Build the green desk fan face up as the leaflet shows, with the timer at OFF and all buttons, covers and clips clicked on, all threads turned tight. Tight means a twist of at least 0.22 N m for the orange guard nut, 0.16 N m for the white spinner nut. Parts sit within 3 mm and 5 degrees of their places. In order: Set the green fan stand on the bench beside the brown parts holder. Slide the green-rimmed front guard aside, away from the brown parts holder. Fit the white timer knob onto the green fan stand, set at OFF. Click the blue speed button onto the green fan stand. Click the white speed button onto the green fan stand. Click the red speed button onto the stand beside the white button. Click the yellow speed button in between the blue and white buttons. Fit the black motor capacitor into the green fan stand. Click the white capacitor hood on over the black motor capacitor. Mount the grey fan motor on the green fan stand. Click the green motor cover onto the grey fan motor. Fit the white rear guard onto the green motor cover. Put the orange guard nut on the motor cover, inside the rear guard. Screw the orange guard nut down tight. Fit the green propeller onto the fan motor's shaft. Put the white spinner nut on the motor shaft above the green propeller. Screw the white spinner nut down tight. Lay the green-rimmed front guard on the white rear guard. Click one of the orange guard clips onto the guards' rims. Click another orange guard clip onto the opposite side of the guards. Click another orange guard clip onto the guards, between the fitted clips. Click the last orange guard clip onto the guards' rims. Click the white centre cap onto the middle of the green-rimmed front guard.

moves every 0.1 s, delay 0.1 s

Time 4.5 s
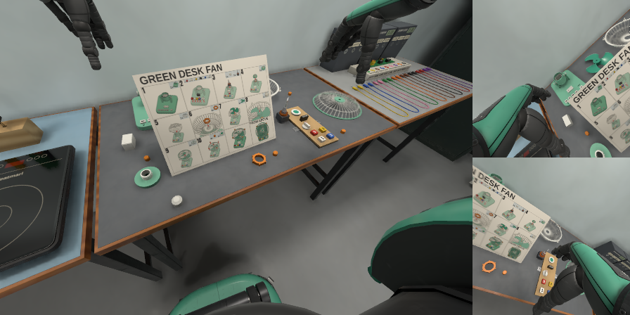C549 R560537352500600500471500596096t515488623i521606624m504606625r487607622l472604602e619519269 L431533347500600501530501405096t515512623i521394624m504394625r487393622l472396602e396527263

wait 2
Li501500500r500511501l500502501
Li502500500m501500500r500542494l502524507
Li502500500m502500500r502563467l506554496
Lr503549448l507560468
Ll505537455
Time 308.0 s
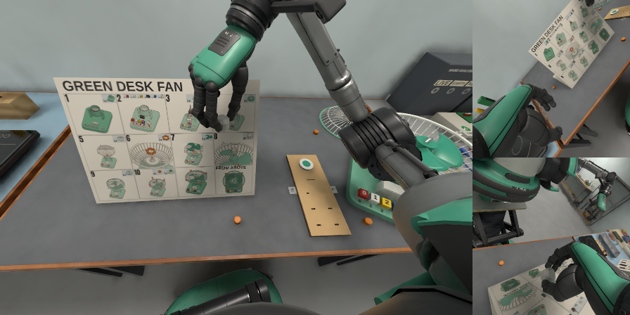C550 R495551314500600499427500431021t516528624i523564625m506565625r490541560l478540555e569555310 L388550255500600500472500404039t515480624i524426625m506426625r490460566l479461559e402518153

Rt501520494i499491498m500489496r500501497l500501498 B499492495
Rt501515496i499494498m499491497l500501498 B499491495
Rt500511497i500496498m499493497r500501498 B498490494
Rt500508498i500498499m500494498l500500499 B498490494
Rt500506499i500499500m500495499 B499491495
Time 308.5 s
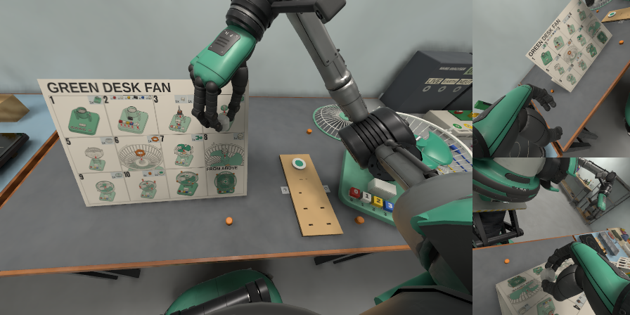C550 R495551314500600499427500431021t515528624i523564625m506565625r490543557l478542552e569555310 L388550255500600500472500404039t515480624i524426625m506426625r490460566l479461559e401518153

Rt500504499m500496499r500500501l500499501 B499493496
R499500500t500503499i500499500r500499502l501499502 B499495497
Rm500497499r500499503l501499503 L499500500
Rt500502500i500501500r500499503l501499503
Rt500505499i499499499r500499503 B500500500
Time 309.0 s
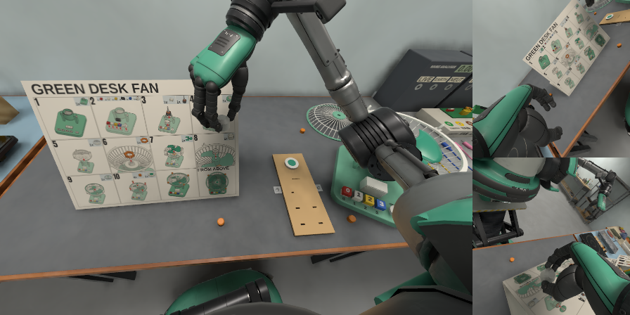C550 R495551314500600499427499431023t515527624i524564625m506565626r490542558l478541553e569555310 L388550255500600500472500404039t515480624i524426625m506426625r490460566l479461559e401518153

Rt500509498i499497499m500495498r499500500l501500500 B500499499
Rr499501498l500501498
Rt501512497i500496499m500493497 B500498499
Rt501513497i500495499r500501497l500501498 B500498499
Ri499496499l500501498 B500497499
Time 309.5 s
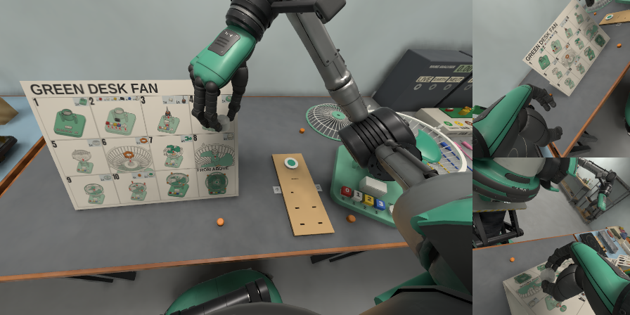C550 R495551314500600499427500431022t515527624i524564625m507565625r490542558l478541553e569555310 L388550255500600500472500404039t515480624i524426625m506426625r490460566l479461559e401518154

Rt500512497 B500498499
Rt500510498i499497500 B499497499
Rt500508499i500498500m499494498 B499497498
Rt500506498m499495498 B499496498
Rt500505499i500499500m500496499 B500496498
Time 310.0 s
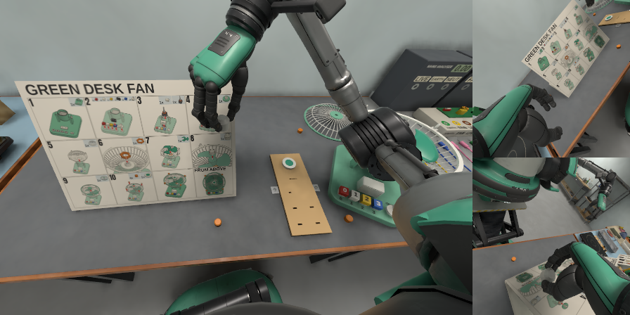C550 R495551314500600499427500431022t515527624i523564625m507565625r490543557l478542551e569555310 L388550255500600500472500404039t515480624i524426625m506426625r490460566l479461559e401518153

Rt500504499i500500499m500497499r500499501l501499501 B500496498
Rt500503500r500499503l501499502 B500496497
Rr500499503l501499503 B499496497
Rt500505499r500499503l500499503 B499495497
Rt500507498i500499500m500496498r500500501l500500501 B499495497
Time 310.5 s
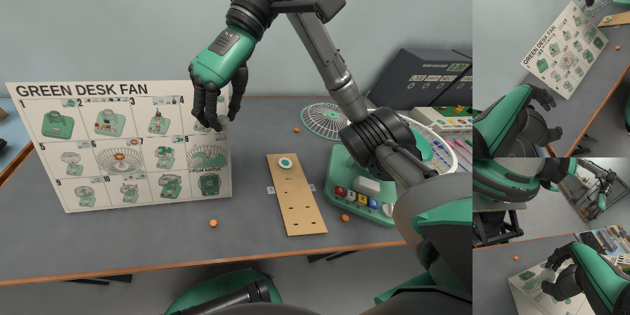C550 R495551314500600499427500431023t515526625i524564625m506565625r490541559l479541554e569555310 L388550255500600500472500404039t515480624i524426625m506426625r490460566l479461559e402518153

B499495497
Rt500507498i500498500m500495498r500501499l501500499 B499495497
Rt501511497i499496499m500493497r500501498l501500498 B500494497
Rt501516496i499493499m500491497r500501497l500501498 B500494497
Rl500501498 B499494497
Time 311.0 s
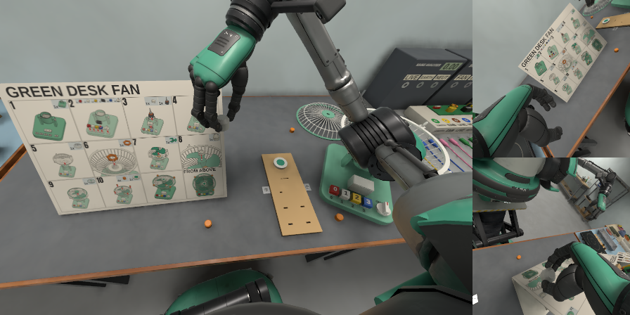C550 R495551314500600499427500431022t516528624i524564625m506565625r490542559l479540554e569555310 L388550255500600500472500404039t515480624i524426625m506426625r490460566l479461559e402518154

R503500501m499491497r500501498 B500501501
Ri499494498m499490496 B501509505
Rl500500499 B502514507
hold
hold
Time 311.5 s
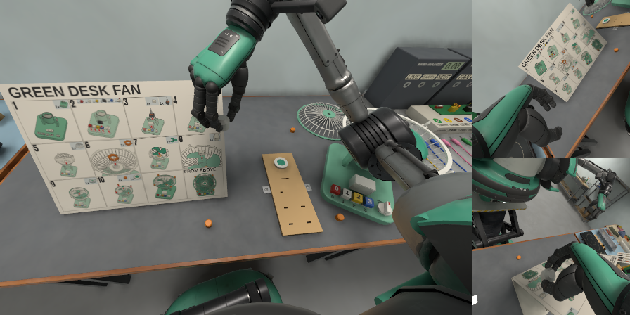C550 R495551314500600499427499431021t516528624i524563625m506565625r490543557l478541552e568555310 L388550255500600500472500404039t515480624i524426625m506426625r490460566l479461559e400518154

hold
hold
hold
R497500500
hold
